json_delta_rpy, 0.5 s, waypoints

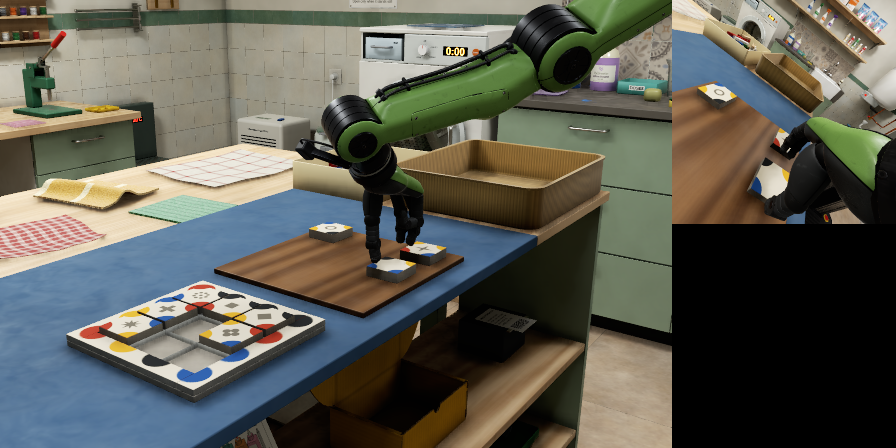R 397 -534 57, -6 1 -100, -99 -14 6, 66, tips 15 6 124, 24 87 125, 7 88 125, -10 40 66. Base. Camera 1206 151 411, -68 -67 -29, -70 71 0

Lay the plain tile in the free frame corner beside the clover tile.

{"arm": {"position": {"x": 0.5, "y": 1.6, "z": -29.0}, "rotation": {"roll": 0.6, "pitch": -3.0, "yaw": 0.2}, "thumb": {"thumb_x": 0.0, "thumb_y": 0.3, "thumb_z": 0.0}, "middle": {"middle_x": 0.0, "middle_y": 0.2, "middle_z": 0.0}, "ring": {"ring_x": 0.0, "ring_y": 0.0, "ring_z": 0.1}}, "base": {"forward": 0.2, "left": 0.0, "turn_left": 0.0}}
